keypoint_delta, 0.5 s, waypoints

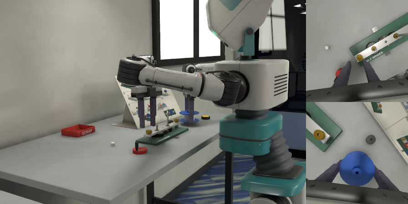R 186 362 1751, 0 100 0, -7 0 100, 103. L -28 308 1386, 1 100 -1, 81 0 59, 44. Base. Camera 394, 0 15 99, 100 2 0

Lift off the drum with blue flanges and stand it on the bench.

R501521503495500478505501521 L504513515499500501499500501
